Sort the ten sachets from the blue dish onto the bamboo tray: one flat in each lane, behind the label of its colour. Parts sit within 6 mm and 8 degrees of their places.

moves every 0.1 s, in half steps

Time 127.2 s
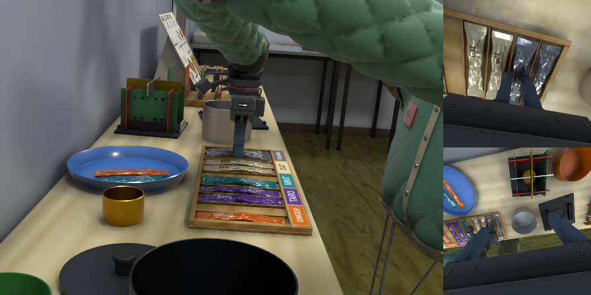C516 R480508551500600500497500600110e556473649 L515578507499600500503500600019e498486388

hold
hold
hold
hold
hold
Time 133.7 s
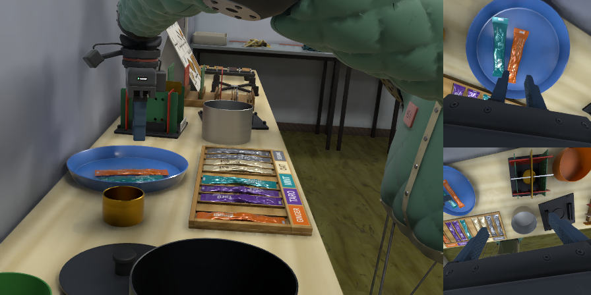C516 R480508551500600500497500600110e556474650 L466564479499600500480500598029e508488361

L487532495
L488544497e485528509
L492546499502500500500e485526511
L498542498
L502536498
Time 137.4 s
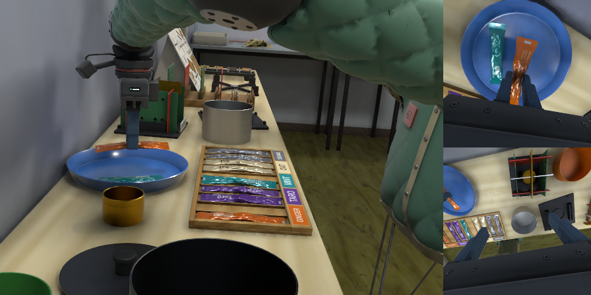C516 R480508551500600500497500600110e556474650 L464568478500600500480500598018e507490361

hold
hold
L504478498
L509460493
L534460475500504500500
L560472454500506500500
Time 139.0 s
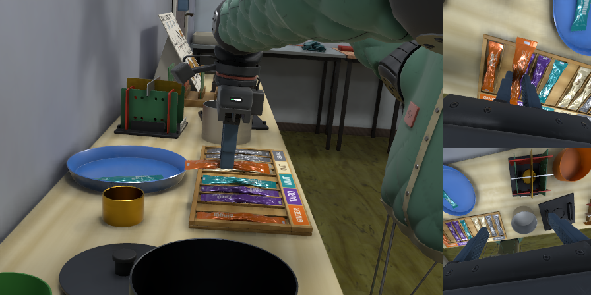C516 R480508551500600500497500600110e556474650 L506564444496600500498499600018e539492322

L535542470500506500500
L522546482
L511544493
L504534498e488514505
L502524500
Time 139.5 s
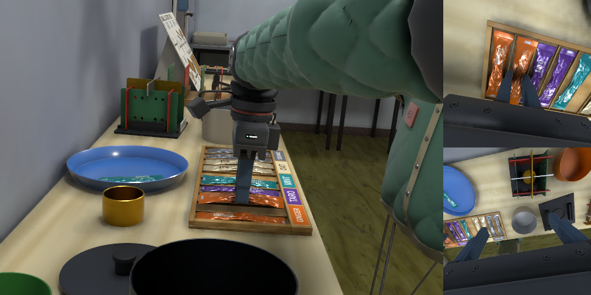C516 R480508551500600500497500600110e556474650 L513576439496600501502500600018e541499317

L504516500
L502508500
hold
L502498500
hold
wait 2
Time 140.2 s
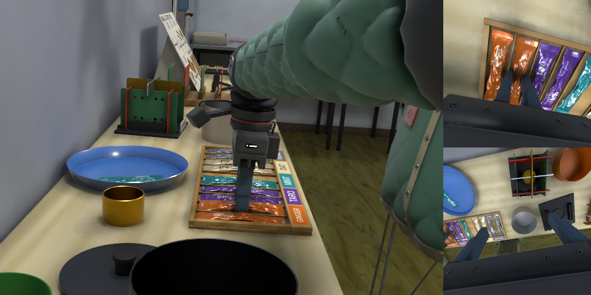C516 R480508551500600500497500600110e556474650 L513579439496600500502500600018e540500318

L502498500500500502511
hold
hold
hold
L500486498
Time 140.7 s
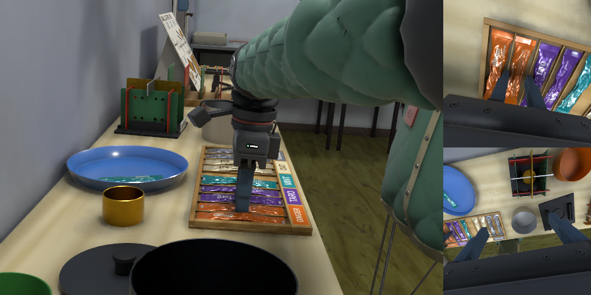C516 R480508551500600500497500600110e556474650 L513579439495600500502500600029e540500318

L500466498
L491444507500498498500
L474428519500492498500e486464525
L451432533500486498500e470458541
L430450547500484496500e449468555
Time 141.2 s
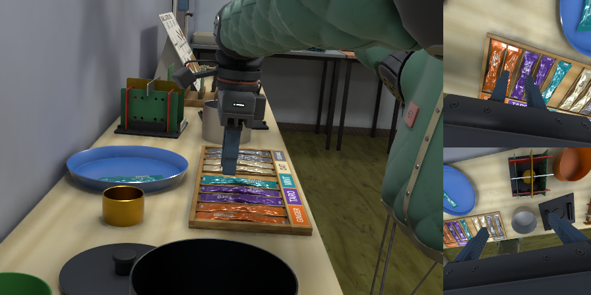C516 R480508551500600500497500600110e556474650 L505564444497600500495500600029e539492322

L415468554500482496500e436478566
L409484557500482498500e432488571
L409492557500482498500e433494573
L411496557502484498500e437498572
L413500555502484498500e439504572
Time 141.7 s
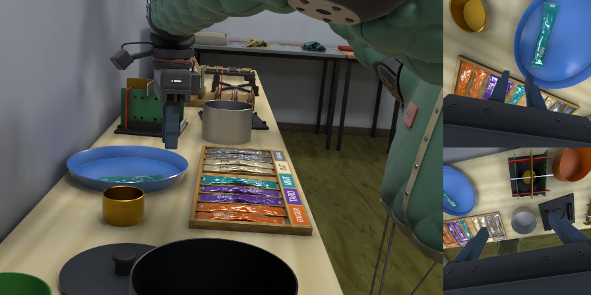C516 R480508551500600500497500600110e556474650 L480561460501600500478500598029e522487340

L418504550500484498500e442510570
L432510543500486500500e452512561
L451516531e464516544
L471514517502496500500e475516529
hold
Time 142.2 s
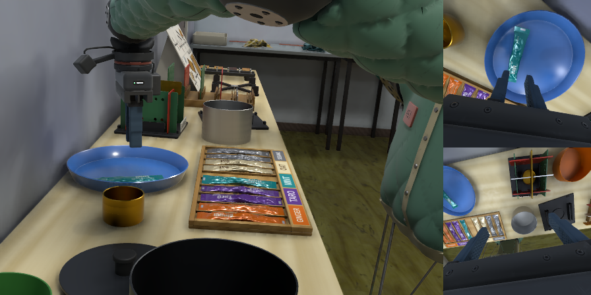C516 R480508551500600500497500600110e556474650 L466564469503600500470501595029e512489353

L500498500500500502500
hold
hold
L495514490500500502511
L490532483
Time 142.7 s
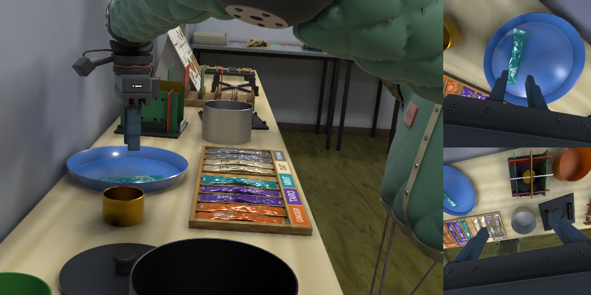C516 R480508552500600500497500600110e556474650 L465565469501600500470501595032e512489353

L490546483500500502500
L493550489
L497544494500500502500
L502536496e490520505
L504528498
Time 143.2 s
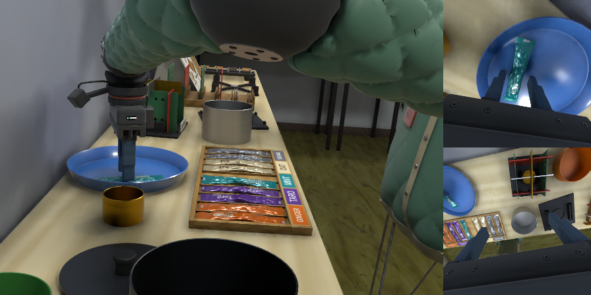C516 R480508551500600500497500600110e556474650 L463579466500600500470500595040e510496352

L502518498
hold
L502500498
L502498500
hold
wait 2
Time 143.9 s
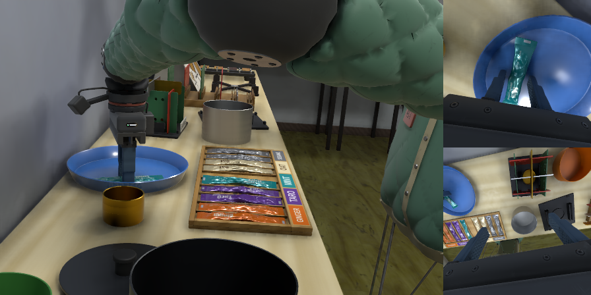C516 R480508551500600500497500600110e556474650 L463581466500600500470500595040e510497352

L502496498500500500478
hold
hold
hold
L502492498
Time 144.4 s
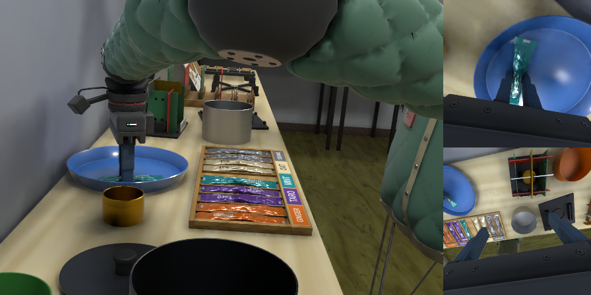C516 R480508551500600500497500600110e556474650 L463581466500600500470500595019e510497352

L502482498
L502468500
L502454500
L502452498
L502456498e502486504
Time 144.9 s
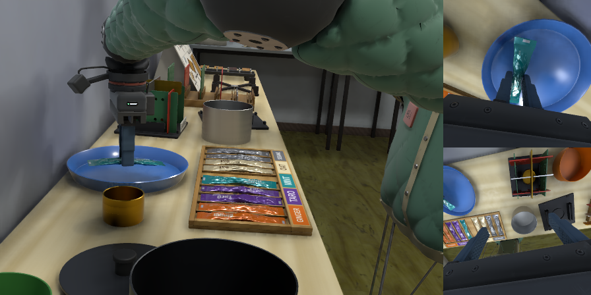C516 R480508551500600500497500600110e556474650 L463571466500600500470500595019e511493352

L502468498e501488506
L502482498
hold
hold
hold
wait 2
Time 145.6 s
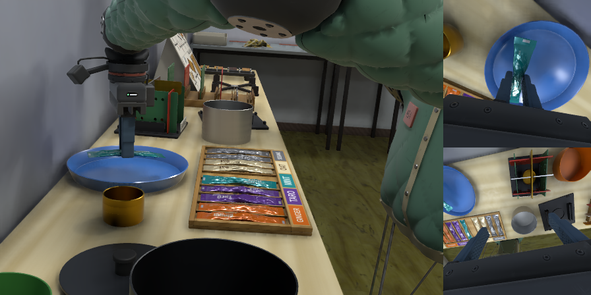C516 R480508551500600500497500600110e556474650 L463568466500600500470500595019e512491352

L504478500
L512462501
L541460508502506500500
L572472515502512498500e504492500
L594482519500518496500e504488502
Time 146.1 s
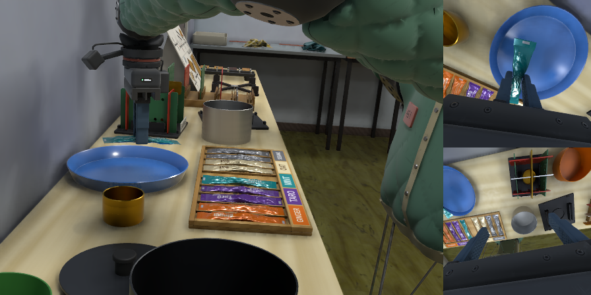C516 R480508551500600500497500600110e556474650 L469562468500600500473500596019e514488351

L601490522499520494500e500492502
L607496524501520494500e497498506
L603500522501518494500e495500507
L600506520501518494500e491504511
L592514519502518496500e487508515
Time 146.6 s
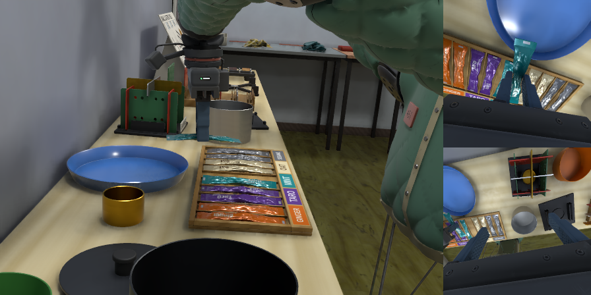C516 R480508551500600500497500600110e556474650 L498562474505600500492500600019e515485352

L582526516502518496500e484514518
L570536513502516496500
L545542510500510496500
L527546505500508496500
L512542501
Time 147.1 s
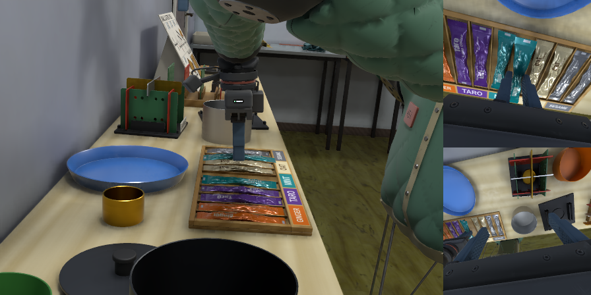C516 R480508551500600500497500600110e556474650 L514572478508600499505500600019e510489356

L506534497
L504524498e492514503
L502516500
L502508500
hold
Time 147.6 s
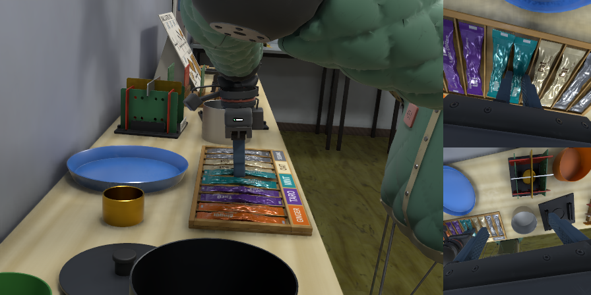C516 R480508551500600500497500600110e556474650 L514579478509600500505500600019e509493357

hold
hold
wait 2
L502496498500500500510
hold
hold
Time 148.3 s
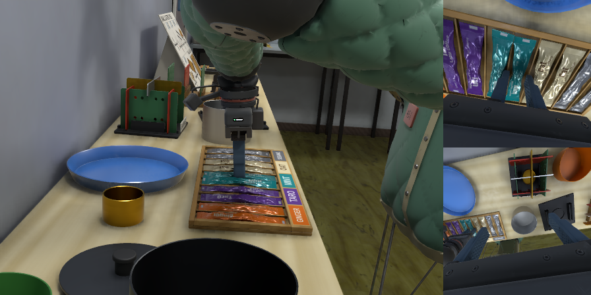C516 R480508551500600500497500600110e556474650 L514579478509600500505500600029e509492356

hold
L502490498
L502474498
L502452500500500502500
L502432500500500504500e514470497
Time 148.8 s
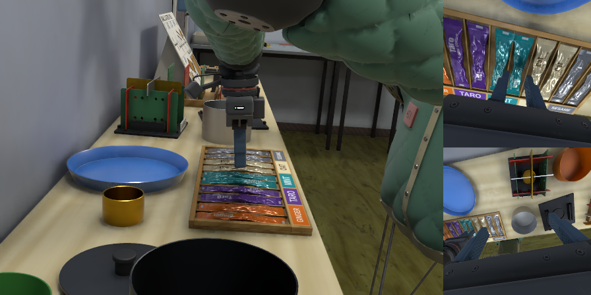C516 R480508551500600500497500600110e556474650 L514571478508600500505500600029e510490356

L502418498500500504500e520460494
L502410498501500506500e523456492
L504408498501500506500e524458494
L506410499501500506500e524460496
L506420499501500506500e520466498
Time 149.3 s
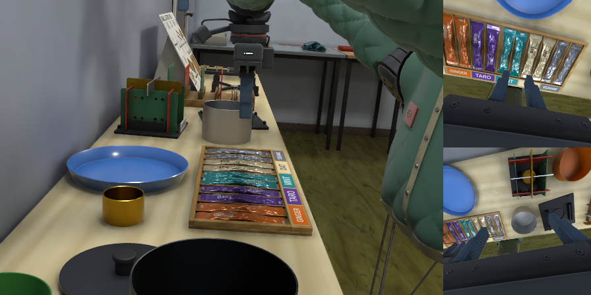C516 R480508551500600500497500600110e556474650 L515548478502600500505500600029e517477354

L506430499501500506500e516474498
L506444497e512480499
L504454498500500502500
L504470498
hold
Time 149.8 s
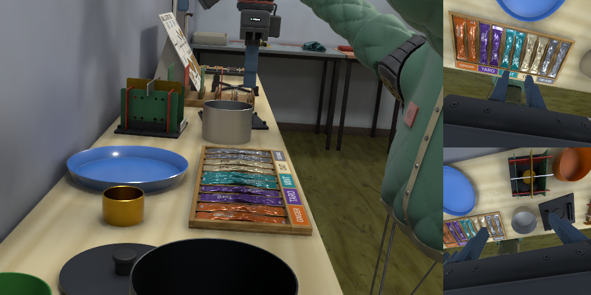C516 R480508551500600500497500600110e556474650 L516536478500600500505500600029e522470353

hold
hold
hold
hold
hold
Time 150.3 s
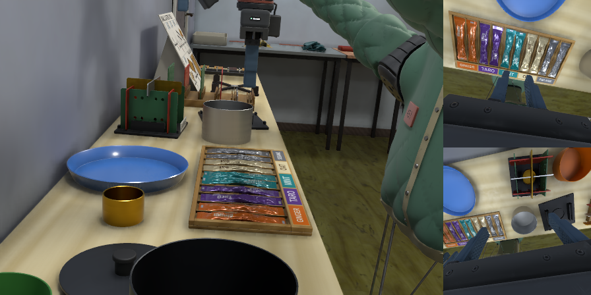C516 R480508551500600500497500600110e556474650 L515536478500600500505500600029e522470353

hold
hold
hold
hold
hold
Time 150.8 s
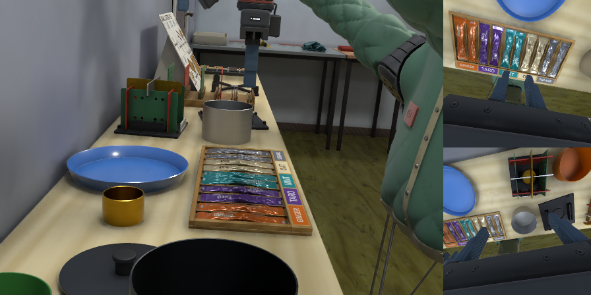C516 R480508551500600500497500600110e556474650 L515536478500600500505500600029e522470353

done
